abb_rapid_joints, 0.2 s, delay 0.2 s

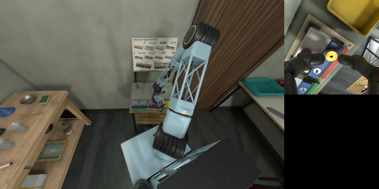R joints 49 45 24 129 121 -25 19, 455 -224 47, -11 -1 -99, -99 -13 11, 23, tips 0 -25 158, 30 111 167, 0 22 160, -30 115 165. Torso joints 611. Camera 9 170 936, 57 -27 -78, -43 -90 0
MoveAbsJ [49.1,45.5,24.4,129.3,120.7,-24.5,19.4], vmax, fine, tool0;
g_MoveTo 23.5;
Set_thumb [0.0,-24.8,158.3];
Set_index [30.3,111.1,167.1];
Set_middle [0.0,22.0,160.4];
Set_ring [-30.3,115.4,165.0];
Set_torso [610.7];

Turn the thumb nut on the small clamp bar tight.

MoveAbsJ [49.3,45.8,25.5,130.2,113.2,-25.3,8.5], vmax, fine, tool0;
g_MoveTo 24.7;
Set_thumb [0.0,-25.6,158.3];
Set_index [30.3,124.2,157.7];
Set_middle [0.0,22.6,160.1];
Set_ring [-30.3,121.4,159.4];
